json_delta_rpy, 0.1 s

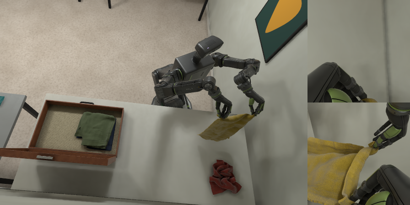R 506 -194 537, 68 -29 -67, 36 93 -4, 0, tips 16 39 124, 22 54 127, 5 46 121, -12 47 122, -27 49 110. L 584 0 539, 68 -28 -68, -70 -52 -49, 0, tips 14 -39 125, 20 -54 126, 1 -50 126, -12 -47 122, -28 -49 109. Base. Camera 639 -827 1516, -34 28 -90, 46 88 10

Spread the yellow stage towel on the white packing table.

{"right": {"position": {"x": 0.2, "y": 0.9, "z": 0.6}, "rotation": {"roll": -0.1, "pitch": -0.4, "yaw": 0.1}}, "left": {"position": {"x": 0.1, "y": 0.4, "z": 0.0}}}
